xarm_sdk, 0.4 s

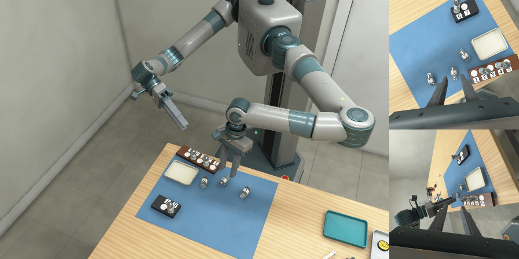R 519 332 1012, -37 78 -50, 1 -53 -85, 40. L 409 508 911, 15 8 -98, 45 -89 -1, 40. Camera 713 1228 1891, -18 -69 -70, -95 30 -5
right.set_servo_cartesian([518.9, 332.2, 1012.3, -120.6, 11.1, 18.9])
right.set_gripper_position(263)
left.set_servo_cartesian([408.9, 508.5, 910.8, -179.6, -10.1, 26.6])
left.set_gripper_position(265)

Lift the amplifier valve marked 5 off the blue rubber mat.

right.set_servo_cartesian([518.8, 345.2, 1009.7, -120.6, 17.6, 14.5])
left.set_servo_cartesian([408.7, 508.8, 910.7, -179.6, -10.0, 26.7])
